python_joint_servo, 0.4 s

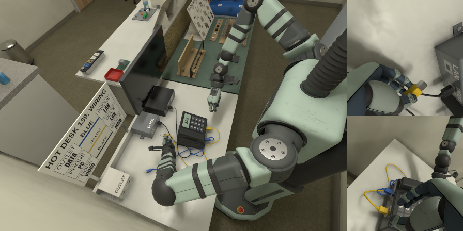R joints 124 13 13 122 -19 -13 -88, 335 -70 186, -17 -1 -99, -3 100 0, 22, tips 13 26 105, 17 57 106, 4 64 105, -8 28 56. L joints 75 49 47 92 -10 5 76, 517 174 68, 66 -74 -12, 6 -11 99, 7, tips 13 -36 103, 20 -56 106, 2 -56 108, -8 -28 56. Torso joints 807. Base. Camera 168 452 942, 37 -40 -84, -82 -56 -10
right.servo_j([2.160, 0.226, 0.223, 2.127, -0.330, -0.231, -1.529])
right.gripper.move(0.022)
right.move_thumb(0.013, 0.026, 0.105)
right.move_index(0.017, 0.057, 0.106)
right.move_middle(0.004, 0.064, 0.105)
right.move_ring(-0.008, 0.028, 0.056)
left.servo_j([1.313, 0.847, 0.826, 1.612, -0.169, 0.079, 1.328])
left.gripper.move(0.007)
left.move_thumb(0.013, -0.036, 0.103)
left.move_index(0.020, -0.056, 0.106)
left.move_middle(0.002, -0.056, 0.108)
left.move_ring(-0.008, -0.028, 0.056)
torso.move(0.807)
base.move(0.000, 0.000, 0.000)

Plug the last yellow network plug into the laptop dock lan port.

right.servo_j([2.159, 0.227, 0.223, 2.124, -0.330, -0.233, -1.529])
right.gripper.move(0.023)
right.move_index(0.016, 0.057, 0.106)
right.move_middle(0.004, 0.064, 0.106)
right.move_ring(-0.008, 0.027, 0.056)
left.servo_j([1.302, 0.770, 0.820, 1.417, -0.161, -0.131, 1.313])
left.gripper.move(0.000)
left.move_thumb(0.016, -0.065, 0.087)
left.move_index(0.018, -0.040, 0.101)
left.move_middle(0.003, -0.042, 0.103)
left.move_ring(-0.008, -0.027, 0.056)
